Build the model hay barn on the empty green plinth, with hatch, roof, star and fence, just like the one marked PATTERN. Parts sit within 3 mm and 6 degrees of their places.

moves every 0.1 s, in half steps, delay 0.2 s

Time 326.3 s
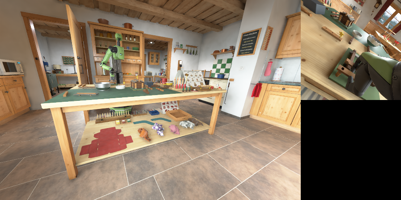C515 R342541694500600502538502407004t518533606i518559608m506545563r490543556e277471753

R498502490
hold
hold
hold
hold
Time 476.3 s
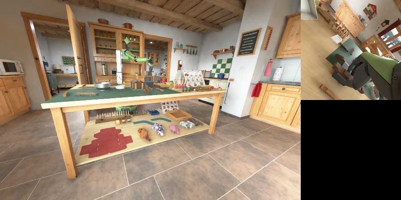C515 R499495685479597491539500408015t515530624i525560625m507560625r490543556e435444743

B523498417
B523498416
B523498415
R541496507 B523498416
B523498417
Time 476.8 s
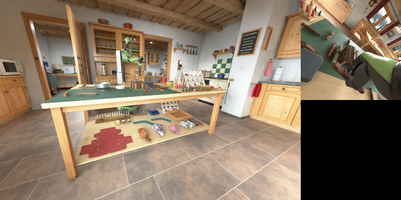C515 R456496648478598499510501401015t515530624i525560625m507560625r490543556e414447725

B522498419
B521498420
B520498423
B519498428
B518498434
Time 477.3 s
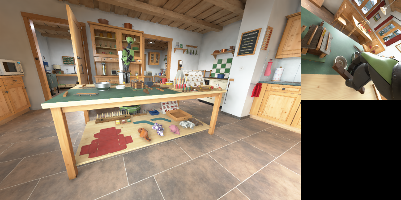C515 R409495629478598504480500402015t515530624i525560625m507560625r490543556e390448714

B516498440
R519510473 B514499446
B512499453
R520506476 B510499459
B508499466
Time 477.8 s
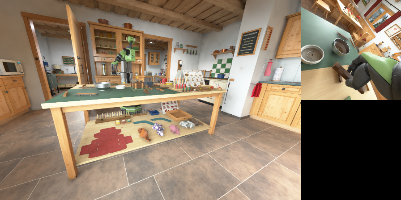C515 R369495624480598509458500409015t515530624i525560625m507560625r490543556e370448710

B506499475
R517508472 B504499484
R519508473 B502499492
Ri498492497m499493497
hold
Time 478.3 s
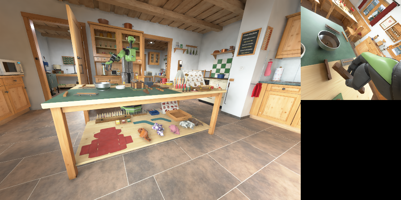C515 R351495624481598511449500414015t515530624i525560625m507560625r490543556e361448710

hold
hold
hold
hold
hold
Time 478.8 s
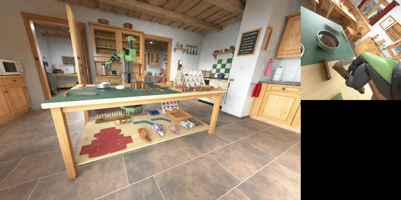C515 R350494625481598511448500414015t515530624i524560625m506560625r490543556e360448711

B500500501
B500500507
B500500516
B500500519
R519508473 B500500512
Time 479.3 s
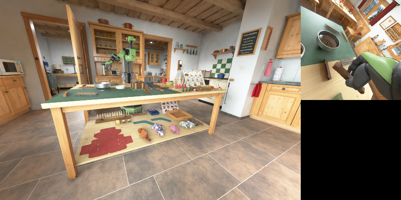C515 R354494624481598511450500413015t515530624i524560625m506560625r490543556e362448710

hold
hold
hold
hold
hold
